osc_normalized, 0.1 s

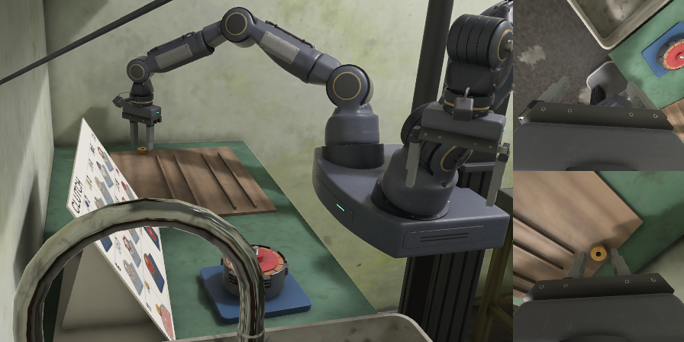R 557 -526 41, 0 0 -100, 69 -72 0, 45. L 178 420 281, 0 0 -100, 71 -70 0, 110. Base. Camera 708 1115 611, -28 -89 -37, -96 28 6

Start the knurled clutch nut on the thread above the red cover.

[-0.002, 0.001, -0.024, 0.000, 0.000, 0.000, 0.17, 0.000, 0.000, 0.000, 0.000, 0.000, 0.000, -1.00, 0.000, 0.000, 0.000]
